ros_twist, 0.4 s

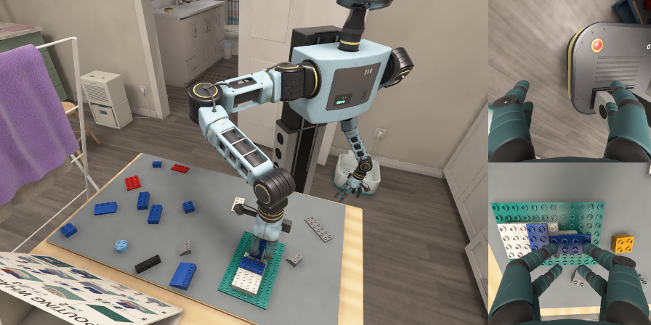R 384 -462 891, -2 1 -100, -69 72 2, 35, tips 18 -25 131, 19 26 131, -19 20 130, -19 -19 130. L 59 268 469, 0 -17 -98, 0 -98 17, 112, tips 19 66 131, 19 -66 131, -19 -66 131, -19 66 131. Base. Camera 722 -704 1499, -70 35 -62, 43 90 3

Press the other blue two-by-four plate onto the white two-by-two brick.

right_twist: {linear: {x: 0.002, y: -0.002, z: -0.005}, angular: {x: 0.00, y: 0.00, z: 0.00}}
right_gripper: {position: 0.020}
right_thumb: {thumb_x: 0.000, thumb_y: 0.000, thumb_z: 0.000}
right_index: {index_x: 0.000, index_y: 0.000, index_z: 0.000}
right_middle: {middle_x: 0.000, middle_y: 0.000, middle_z: 0.000}
right_ring: {ring_x: 0.000, ring_y: 0.000, ring_z: 0.000}
left_twist: {linear: {x: 0.000, y: 0.000, z: 0.000}, angular: {x: 0.00, y: 0.00, z: 0.00}}
left_gripper: {position: 0.112}
left_thumb: {thumb_x: 0.000, thumb_y: 0.000, thumb_z: 0.000}
left_index: {index_x: 0.000, index_y: 0.000, index_z: 0.000}
left_middle: {middle_x: 0.000, middle_y: 0.000, middle_z: 0.000}
left_ring: {ring_x: 0.000, ring_y: 0.000, ring_z: 0.000}
cmd_vel: {linear: {x: 0.000, y: 0.000}, angular: {z: 0.000}}
